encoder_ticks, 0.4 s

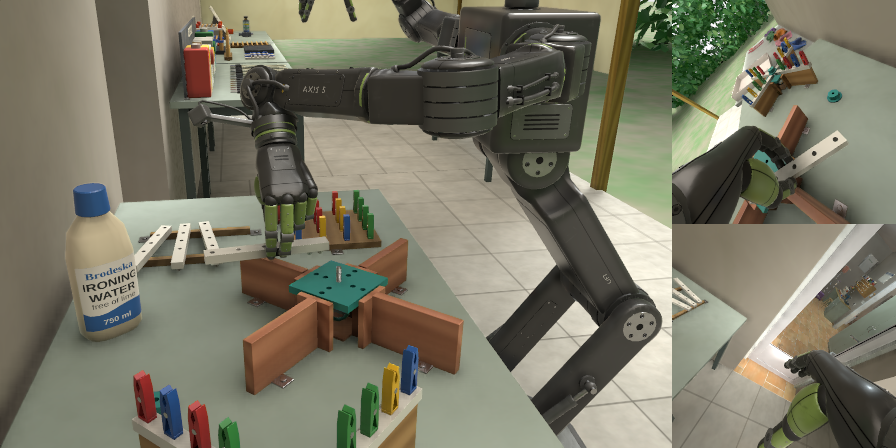R joints 101 81 -48 115 -87 106 -148, 354 -382 383, 0 0 -100, 100 0 0, 96, tips 15 -12 123, 21 106 124, 4 106 125, -13 107 122, -28 104 102. L joints 90 51 -94 94 67 -115 142, 481 372 119, 2 0 -100, 22 -98 1, 15, tips 15 -32 124, 24 -62 126, 7 -62 125, -10 -42 56, -22 -42 51. Torso joints 431. Base. Camera 456 1151 464, -7 -92 -38, -100 8 0
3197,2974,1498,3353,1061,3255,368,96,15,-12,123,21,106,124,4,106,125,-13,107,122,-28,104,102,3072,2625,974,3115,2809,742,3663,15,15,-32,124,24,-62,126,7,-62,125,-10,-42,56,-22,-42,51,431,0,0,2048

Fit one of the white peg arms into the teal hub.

3207,2973,1491,3351,1063,3257,368,96,15,-12,123,21,106,124,4,106,125,-13,107,122,-28,104,102,3180,2639,822,2960,2986,743,3821,0,17,-46,120,22,-54,123,6,-54,122,-10,-42,56,-22,-42,50,430,0,0,2048
